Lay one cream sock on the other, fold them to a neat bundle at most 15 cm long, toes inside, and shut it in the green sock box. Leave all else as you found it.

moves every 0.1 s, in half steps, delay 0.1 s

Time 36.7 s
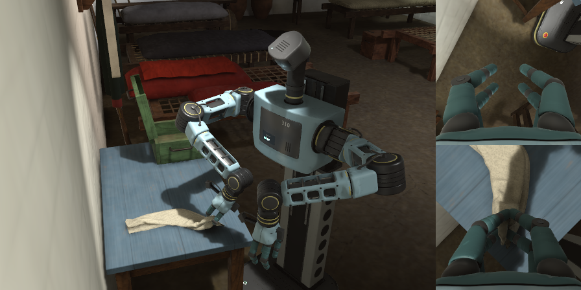C529 R496734545461590521547500589000t518498631i519507633m481500625r481484628e476656587 L537715472500600500554500584035t519526631i519474631m481474631r481526631e612644475

R396428527478472447500
R385448530479472446500
R377470532480474447500
R373490534482474448500t500528480
R373512534485474447500
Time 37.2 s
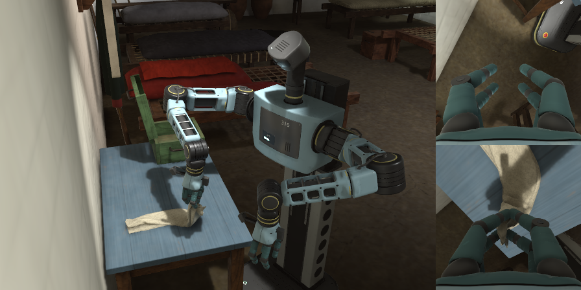C529 R474723551498600502527499596000t518498631i519507633m481500625r481484628e460653623 L537715472500600500554500584035t519526631i519474631m481474631r481526631e612644475

R377528532488472446500
R383548529489472445500
R392562525490472446500
R411572522492472451500
R431572515495474462500
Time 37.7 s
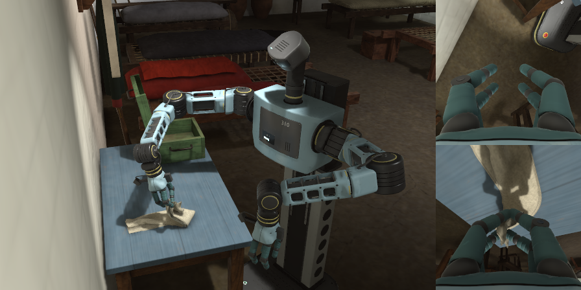C529 R454730555532595498511499599000t518498631i519507633m481500625r481484628e459661629 L537715472500600500554500584035t519526631i519474631m481474631r481526631e612644475

R452570511497476470500
R465566507497476477500
R481550505499482486500
R492530502500488493500r500527485
hold
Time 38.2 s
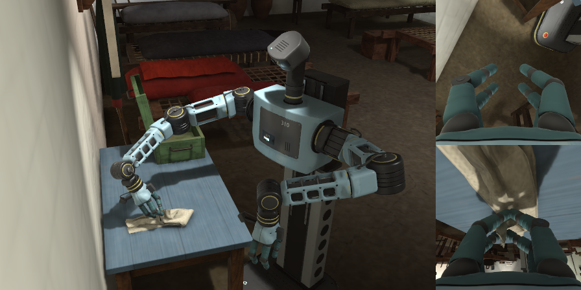C529 R445743557550587502496500600000t518498631i519507633m481500625r481484628e462672615 L537715472500600500554500584035t519526631i519474631m481474631r481526631e612644475

hold
hold
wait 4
R503498502
hold
hold
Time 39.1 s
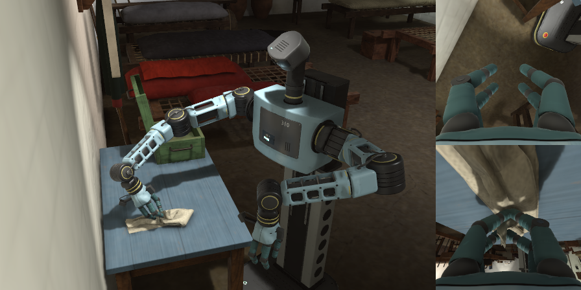C529 R445743557550587503495500600000t518498631i519507633m481500625r481484628e463673613 L537715472500600500554500584035t519526631i519474631m481474631r481526631e612644475

hold
Rt500526481i500458466m500479484r500526486
Rt500513490i500472481m500490494r500518493
Rt500493498i500498495m500509503r500504501
Rt500483500i500511498m500518506r500497503
Ri500513499m500520506r500496503
Ri500512501
Rm500507502
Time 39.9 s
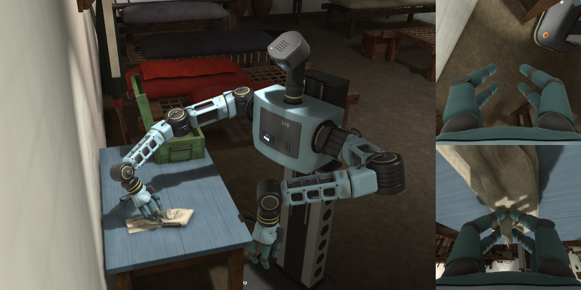C529 R445743557550587503495500600012t518485630i519513630m481513630r481483630e463673613 L537715472500600500554500584035t519526631i519474631m481474631r481526631e612644475

Rm500501500
R497496501501500503500t500497500i500504500m500502500r500497500
R482488499500500512500i500503500
R469478498499500521500t500495500i500505500m500504500r500495500
R462468498497500528500
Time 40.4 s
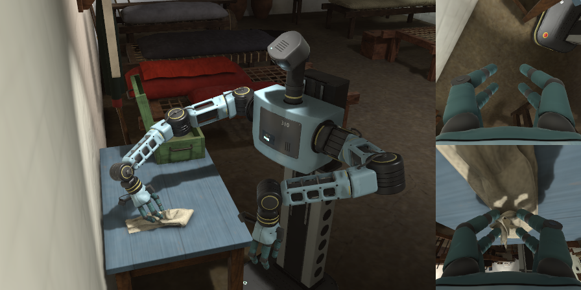C529 R443743557548588503494500600026t518479631i519521631m481521631r481479631e463673613 L537715472500600500554500584035t519526631i519474631m481474631r481526631e612644475

R463458499497500533500t500494500i500506500m500505500r500494500
R467452501498500536500m500504500
R469450498497498537500t500494500i500506500m500506500r500494500
R466454494493490543500
R459464487490482548500t500495500i500506500m500506500r500494500
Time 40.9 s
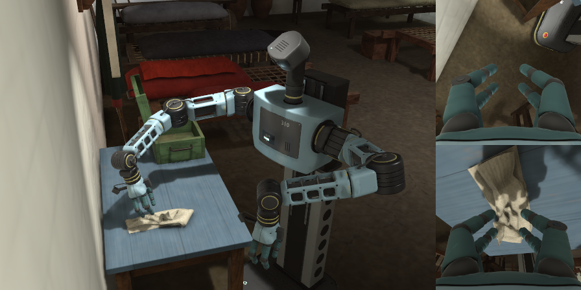C529 R435734556524597501493501600042t518471631i519529631m481528631r481471631e460664620 L537715472500600500554500584035t519526631i519474631m481474631r481526631e612644475

R450476482489472554500i500504500
R446486477488466556500t500495500i500506500m500506500r500494500
R444496476487462557500e496482514
R448506478486462555500t500494500i500506500m500506500r500494500e498488515
R454518480487466550500e498492511
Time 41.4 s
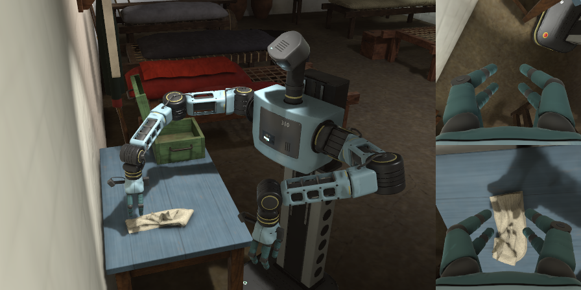C529 R425732552491600496474502597053t518465631i519535631m481534631r481465631e460660623 L537715472500600500554500584035t519526631i519474631m481474631r481526631e612644475

R463532485489472538500t500494500i500506500m500506500r500494500e498504503
R472546488493484524500e501518494 Le498502499
R481556493497492512500t500495500i500506500m500506500r500494500
R489560498
R496554500
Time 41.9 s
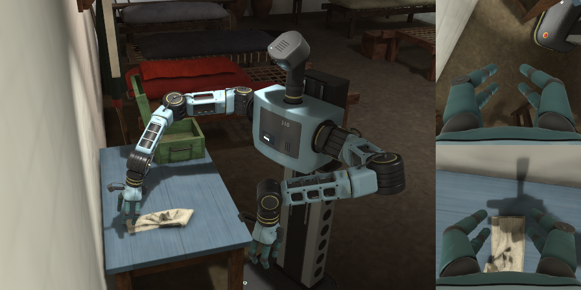C529 R417739549472595488460500592068t518458631i519542631m481541631r481458631e460661623 L537715472500600500554500584035t519526631i519474631m481474631r481526631e612644475

R502536501
hold
hold
hold
hold
R502502501
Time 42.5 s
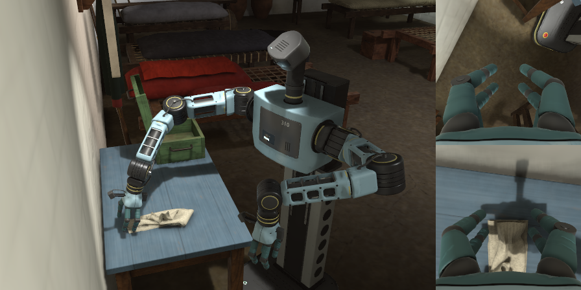C529 R417745549472595488460500592071t518457631i519544631m481543631r481456631e460664621 L537715472500600500554500584035t519526631i519474631m481474631r481526631e612644475

R503512502497502501500
R505518503497504501500
R505518503
R503512502t500506500i500495500m500496500r500504500
hold
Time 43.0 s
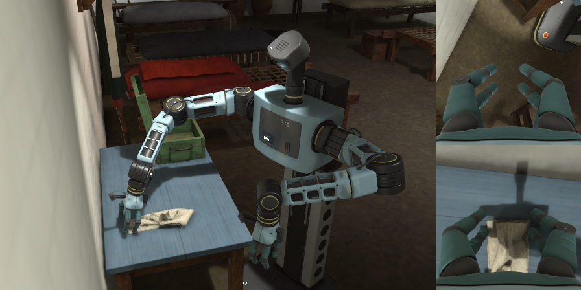C529 R417747549471595488461500592071t518457631i519544631m481543631r481456631e460665621 L537715472500600500554500584035t519526631i519474631m481474631r481526631e612644475

Ri500495500r500504500
Rt500505500i500495500m500495500r500504500
Rt500505500i500495500r500505500
Rt500505500i500495500
Rt500505500i500495500m500495500r500505500
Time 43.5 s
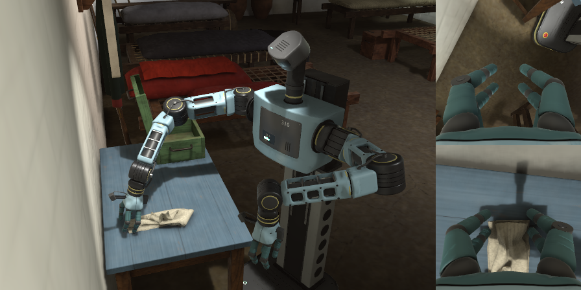C529 R417748549471595488462500592055t518465631i519537631m481542631r481460631e460666621 L537715472500600500554500584035t519526631i519474631m481474631r481526631e612644475

Rt500505500i500495500m500495500r500505500
Rt500505500i500495500m500499500r500505500
Rt500505500i500495500m500501500r500505500
Rt500505500i500495500m500501500r500505500
Rt500505500i500495500r500505500
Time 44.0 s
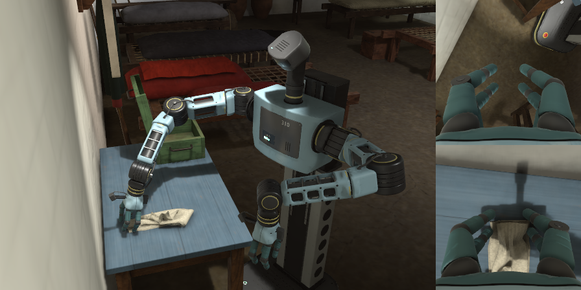C529 R418748549471595488462500592041t518473631i519530631m481542631r481464631e460666621 L537715472500600500554500584035t519526631i519474631m481474631r481526631e612644475

Rt500504500i500495500r500505500
Rt500504500i500495500r500505500
Rt500504500i500495500r500505500
Rt500504500i500495500r500505500
Rt500504500i500495500r500505500
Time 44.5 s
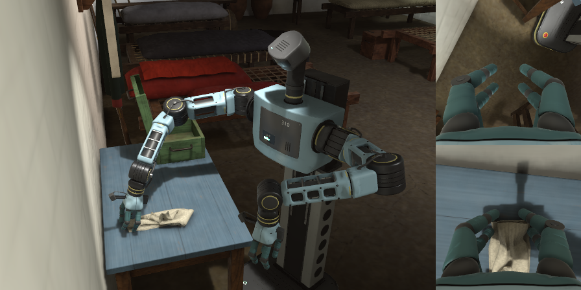C529 R418748548471595487462501592028t518479631i519523631m481542631r481466631e460666621 L537715472500600500554500584035t519526631i519474631m481474631r481526631e612644475

Rt500504500i500495500r500505500
Rt500504500i500495500r500505500
Rt500504500i500495500r500505500
Rt500504500i500495500r500506500
Rt500504500i500495500
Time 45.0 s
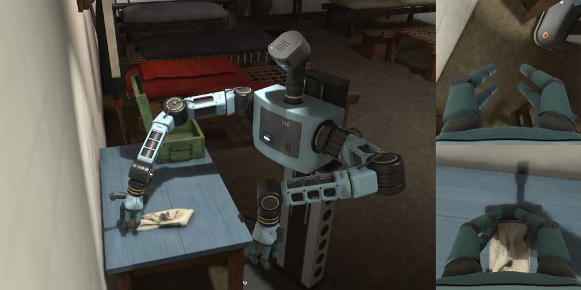C529 R418747548472595487462501592014t518486631i519516631m481542631r481469631e460666621 L537715472500600500554500584035t519526631i519474631m481474631r481526631e612644475

Rt500504500i500495500
Rt500504500i500495500r500506499
Rt500504500i500495500
Rt500504500i500495500
Rt500504500i500495500r500505500
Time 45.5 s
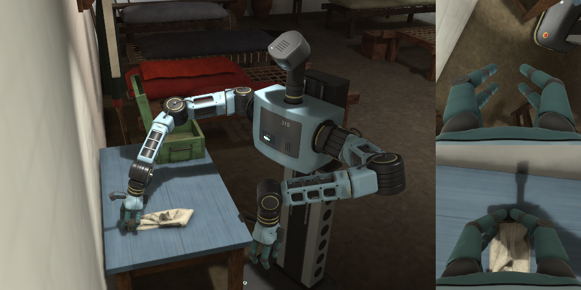C529 R418748548472595487462501592002t518491631i519509631m481542631r481473631e460666621 L537715472500600500554500584035t519526631i519474631m481474631r481526631e612644475

Rt500504500i500495500
Rt500505500i500495500r500504500
Rt500505500i500494499r500505500
Rt500506500i500493499
Rr500505500
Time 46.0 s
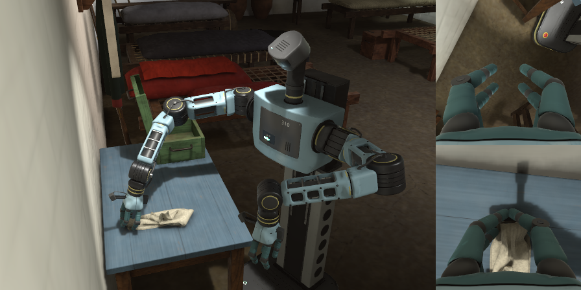C529 R418747548472595487462501592000t518495632i519507633m481542631r481475631e460666621 L537715472500600500554500584035t519526631i519474631m481474631r481526631e612644475

Rt500508496i500488495m500490500r500508498
Rt501518490i500473484m500473496r500524492
Rt501526482i500461470m500458488r500536481
R502504501t500530478i500456462m500454482r500537477
Rt500530479i500456463m500469486r500525484
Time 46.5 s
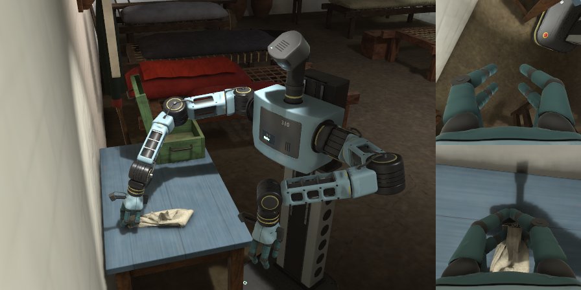C529 R417748549471595488462500592000t519497631i519506633m481518627r481498623e460666621 L537715472500600500554500584035t519526631i519474631m481474631r481526631e612644475

R502500501r500520488
R502502501i500455462r500520487
R501504503
hold
hold
hold
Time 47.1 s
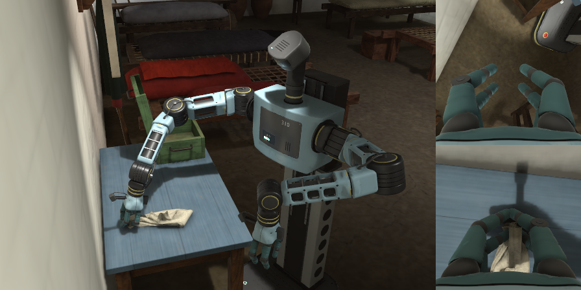C529 R418748549471595488462500592000t518498631i519506633m481518628r481498624e460666621 L537715472500600500554500584035t519526631i519474631m481474631r481526631e612644475

R510474503498504508500
R519448507493508517500
R532418509490512524500
R543404514489514531500
R558402516489516535500
R570410518489518538500
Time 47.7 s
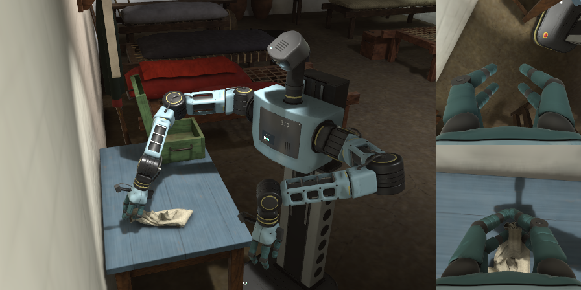C529 R421739550461591486466500594000t518498631i519506633m481518628r481498624e459660627 L537715472500600500554500584035t519526631i519474631m481474631r481526631e612644475

R587428521488518540500
R598444523489520542500
R609464525489520542500r500520486
R613484525491520543500e503506448
R616506524492520544500e506520420
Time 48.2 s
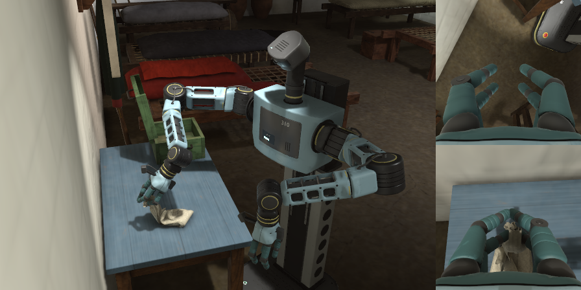C529 R437725554436576486478500598000t518498631i519506633m481518628r481499624e459655632 L537715472500600500554500584035t519526631i519474631m481474631r481526631e612644475

R612526522493520547500
R600542519493520543500e521552385
R583552517495520539500e532552379
R565554513496520530500e537538387
R548552510497518524500e540534401
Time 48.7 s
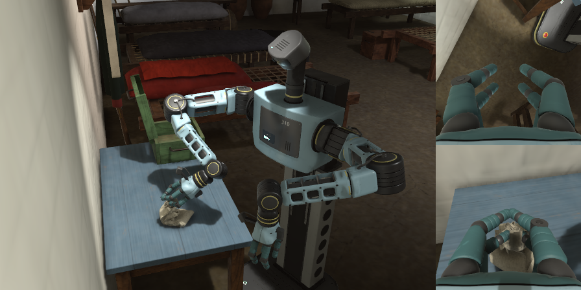C529 R456729558416554493491500600000t518498631i519506633m481518628r481499624e462662614 L537715472500600500554500584035t519526631i519474631m481474631r481526631e612643475

R531538507500512516500e531524432
Rm500473486
hold
hold
Rr500519487
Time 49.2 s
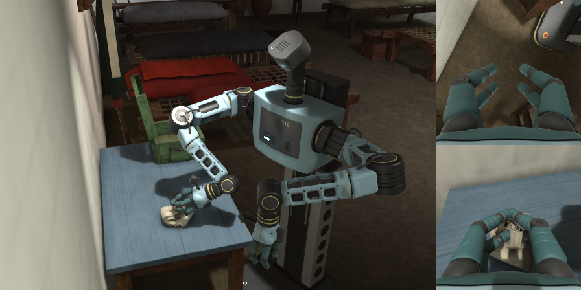C529 R463735559410543499499500600000t518498631i519506633m481518628r481499623e467666601 L537715472500600500554500584035t519526631i519474631m481474631r481526631e612644475

hold
hold
hold
hold
R498500503
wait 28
Rt500528480i500457464
Rt500525483i500460468m500476488r500515490
Rt500508493i500480486m500486496r500502500
Rt500489499i500505496m500497501r500487506
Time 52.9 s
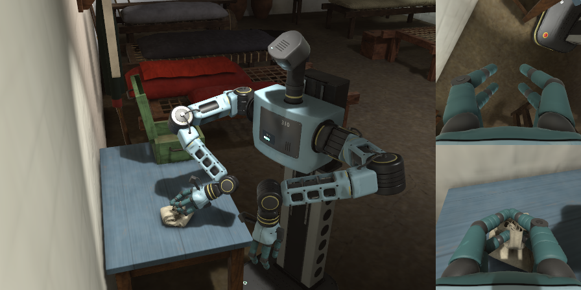C529 R462736559410544499499500600000t518498631i519506633m481518628r481499623e467666601 L537715472500600500554500584035t519526631i519474631m481474631r481526631e612644475

Rt500484500i500513498m500501502r500482507
Rm500502503r500481507
Rr500487504
Rm500501501r500495501
Rt500498500m500501500
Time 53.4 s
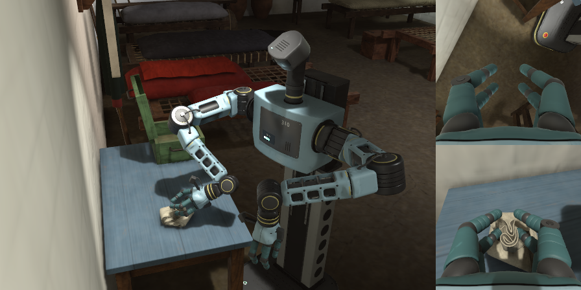C529 R462736559410544499499500600020t518482631i519517631m481519631r481480631e467666601 L537715472500600500554500584035t519526631i519474631m481474631r481526631e612644475

R508496502498500496500t500497500i500504500m500503499r500499499
R518490501499500490500t500499500i500502500m500501500r500500499e498482499
R527484502499500486500t500495500i500506500m500505500r500496500e498476499
R531480502500500481500t500498500i500502500m500502500r500499500e497468501
R530474501499500478500t500493500i500507500m500507500r500493500e494464506
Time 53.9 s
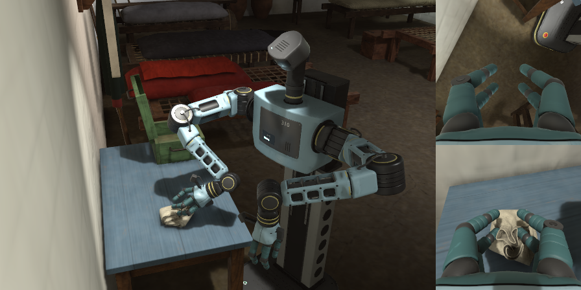C529 R465734559412548499499500600029t518478631i519523631m481522631r481478631e467664601 L537715472500600500554500584035t519526631i519474631m481474631r481526631e612644475

R527470502499500474500t500498500i500501500m500502500r500498500e491464520 Le496500500
R520466502500500472500t500493500i500507500m500507500r500492500
R512462503501500470500t500498500i500502500m500502500r500498500
R505466503501500470500t500493500i500508500m500508500r500492500
R501470503499500469500t500498500i500502500m500502500r500498500
